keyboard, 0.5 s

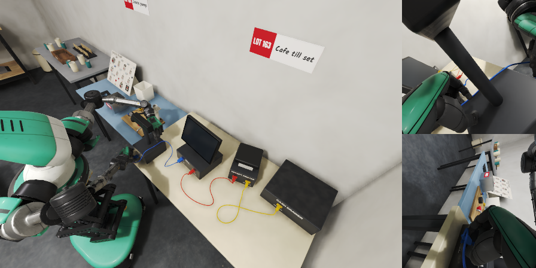R -392 915 634, 39 81 44, -69 -5 72, 6, tips 15 31 123, 16 61 125, 7 45 63, -10 42 56, -22 41 51. L -264 857 739, 15 93 -33, -49 36 79, 13, tips 15 -28 124, 15 -68 126, 6 -44 74, -10 -40 66, -22 -39 59. Base. Camera 963, 2 74 68, 100 -2 0

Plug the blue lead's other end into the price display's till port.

R> d4 w2 x6 thumb 0 2 -1 index 1 -1 -1 little 0 1 -1 L> z25 thumb 0 1 0
